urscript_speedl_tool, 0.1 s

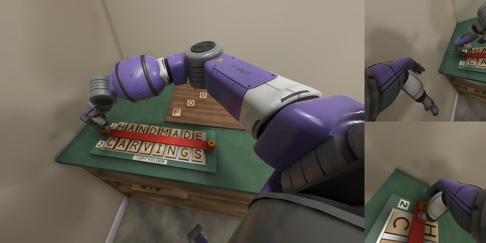R -327 390 322, 1 100 0, -94 1 35, 30, tips 15 24 125, 23 69 125, 6 69 125, -10 40 65. L -397 200 48, 0 100 0, 64 0 -77, 96, tips 15 12 123, 21 -106 124, 4 -106 125, -13 -107 122. Base. Head -40 47. Camera 447, 0 73 68, 100 0 0

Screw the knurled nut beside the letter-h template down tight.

speedl(in_tool([0.005, 0.001, -0.002, -0.01, 0.01, -1.31]), a=5) # right
rq_move(178) # right
set_thumb([0.000, 0.000, 0.000]) # right
set_index([0.000, 0.000, 0.000]) # right
set_middle([0.000, 0.000, 0.000]) # right
set_ring([0.000, 0.000, 0.000]) # right
speedl(in_tool([0.000, 0.000, 0.000, 0.00, 0.00, 0.00]), a=5) # left
rq_move(0) # left
set_thumb([0.000, 0.000, 0.000]) # left
set_index([0.000, 0.000, 0.000]) # left
set_middle([0.000, 0.000, 0.000]) # left
set_ring([0.000, 0.000, 0.000]) # left
set_base([0.000, 0.000, 0.00])
set_head([0.00, 0.00])
